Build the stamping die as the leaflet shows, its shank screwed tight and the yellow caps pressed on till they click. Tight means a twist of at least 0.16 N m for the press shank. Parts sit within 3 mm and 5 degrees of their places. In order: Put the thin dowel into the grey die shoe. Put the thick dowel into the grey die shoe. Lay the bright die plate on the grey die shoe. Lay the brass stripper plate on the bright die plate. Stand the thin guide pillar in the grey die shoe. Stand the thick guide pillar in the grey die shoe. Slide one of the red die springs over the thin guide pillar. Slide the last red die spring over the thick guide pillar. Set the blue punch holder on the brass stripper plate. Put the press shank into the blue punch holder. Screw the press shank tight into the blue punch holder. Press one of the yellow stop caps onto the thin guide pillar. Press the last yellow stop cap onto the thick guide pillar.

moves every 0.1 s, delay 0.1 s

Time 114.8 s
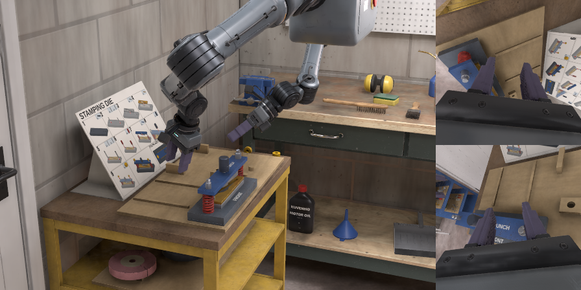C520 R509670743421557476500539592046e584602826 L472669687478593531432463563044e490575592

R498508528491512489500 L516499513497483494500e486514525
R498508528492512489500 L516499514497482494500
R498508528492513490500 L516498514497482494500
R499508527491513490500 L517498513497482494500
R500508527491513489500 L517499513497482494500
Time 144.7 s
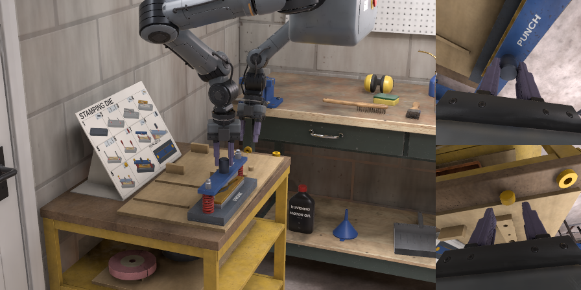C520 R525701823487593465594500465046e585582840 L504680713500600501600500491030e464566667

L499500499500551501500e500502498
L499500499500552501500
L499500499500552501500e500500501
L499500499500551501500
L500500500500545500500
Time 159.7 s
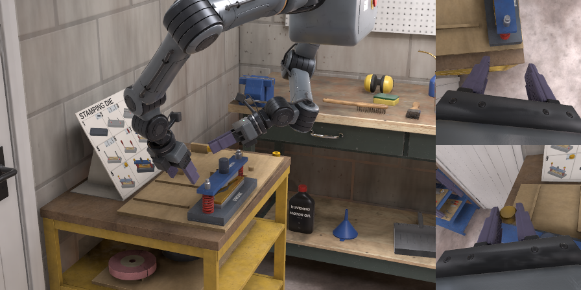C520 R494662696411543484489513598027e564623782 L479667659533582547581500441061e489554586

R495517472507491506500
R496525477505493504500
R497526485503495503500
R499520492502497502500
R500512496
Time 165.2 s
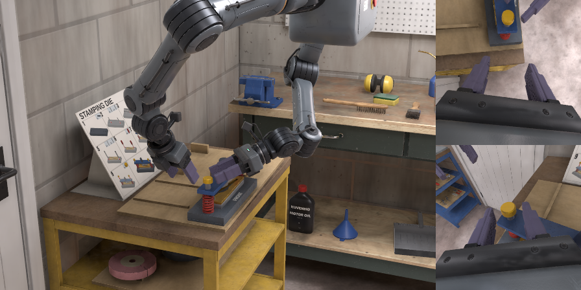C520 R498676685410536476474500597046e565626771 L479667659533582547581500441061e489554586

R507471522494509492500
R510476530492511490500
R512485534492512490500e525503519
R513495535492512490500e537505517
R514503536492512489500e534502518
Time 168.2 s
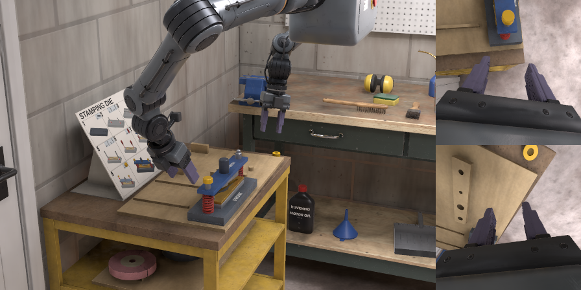C520 R545685802489597481597515517046e611576840 L479667659533582547581500441061e489554586

R512520527493509491500
R510527524495507493500
R508530519497505495500
R505526512498503497500
R502518507
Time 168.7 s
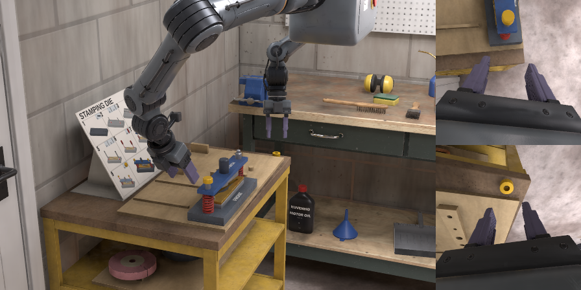C520 R551697816500596470600500500046e607582839 L479667659533582547581500441061e489554586

R501508503
R500502501500500500500
hold
R500500500
R500502499
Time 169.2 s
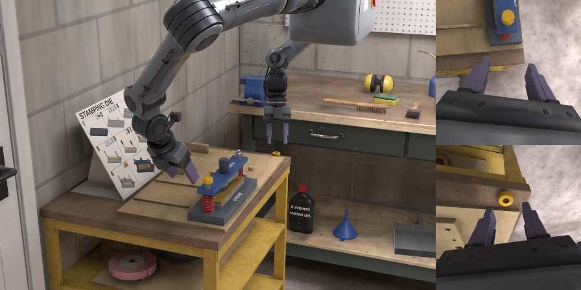C520 R552702818501595469600499499046e605585837 L479667659533582547581500441061e489554586

R498508498500501501500
R497515498
R499520499
R499519500
R499514500
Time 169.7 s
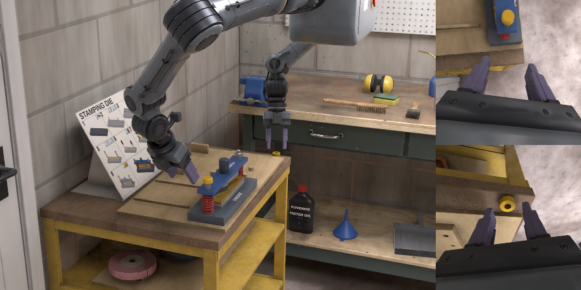C520 R551706817500595469600500499046e604589835 L479667659533582547581500441061e489554586

R500509500
hold
hold
hold
R500500500500500500460
R500500500500500500460
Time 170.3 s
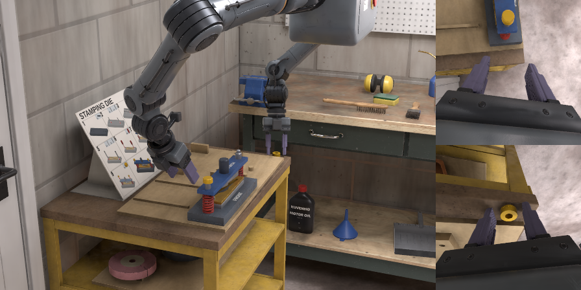C520 R551712817499595469600500499046e602592834 L479667659533582547581500441061e489554586

R500500500500500500460
hold
R500500500500500500465
hold
R500499500
R500491500
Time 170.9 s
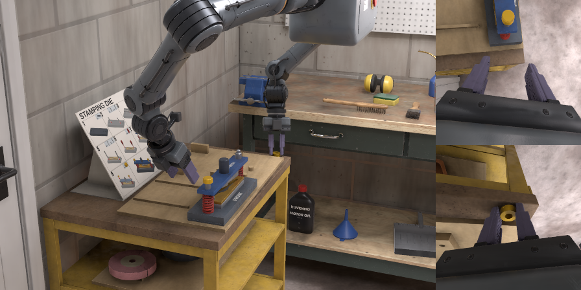C520 R551712817499595469600500499027e602592834 L479667659533582547581500441061e489554586

R500483500
R500484500504497502500
R499490499508494505500
R498493497510491508500
R497493496512490509500
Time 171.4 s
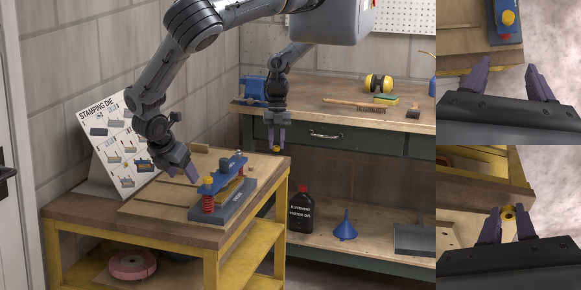C520 R551706817498596473600502502027e606587836 L479667659533582547581500441061e489554586

R497493496513490509500
R497494495513490509500
R497495495513490509500
R497496496513490509500
R497497496513490509500
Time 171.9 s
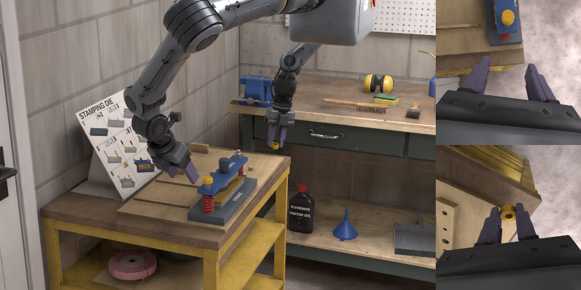C520 R549702814483599497595517525027e612581838 L479667659534582547581500441061e489554586

R497498496513490509500
R497498496513490509500
R497499495513490509500
R497499495513490510500e504508495
R496499495513490510500
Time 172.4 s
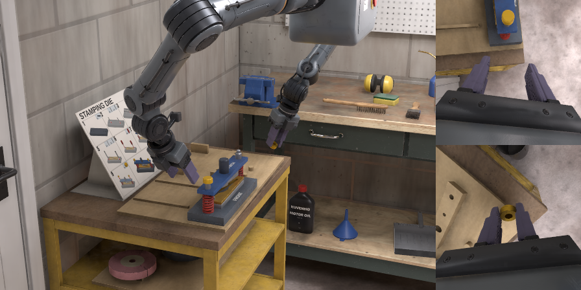C520 R547701812466593515585523548027e617582836 L479667659533582547581500441061e489554586

R495498495514490510500
R496499494514490509500
R497500493513490509500
R497499494513490509500
R497499494514490510500
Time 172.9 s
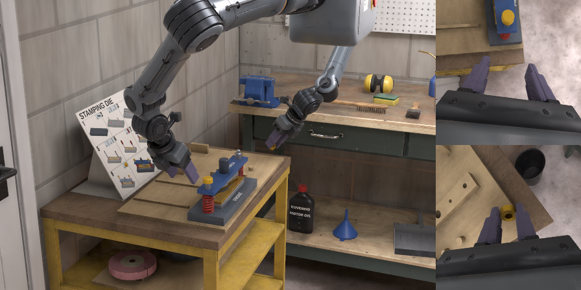C520 R545700809447580528570522568027e618590831 L479667659533582547581500441061e489554586

R496499494514490510500
R496500494513490509500
R496500495513490509500
R496500494513490509500
R497501491513490509500
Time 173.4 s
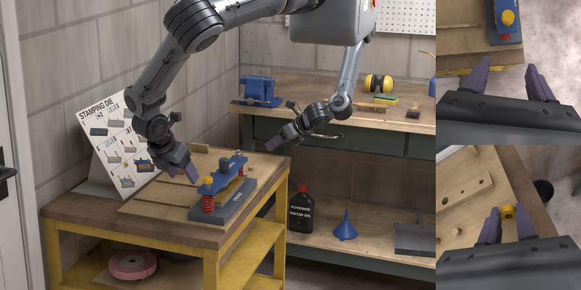C520 R544700806430563534553515583027e619600822 L479667659533582547581500441061e489554586

R497505490512491508500
R498508489510493507500
R498508491507495506500
R499507494505496504500
R499507498
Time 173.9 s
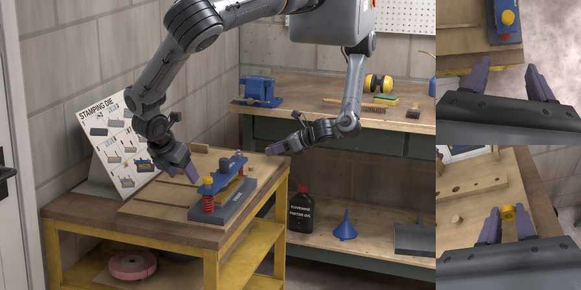C520 R542703801416543532537502593027e618610812 L479667658533582547581500441061e489554586

R500507500
R499507500
R500505500
R500503501
R500502500
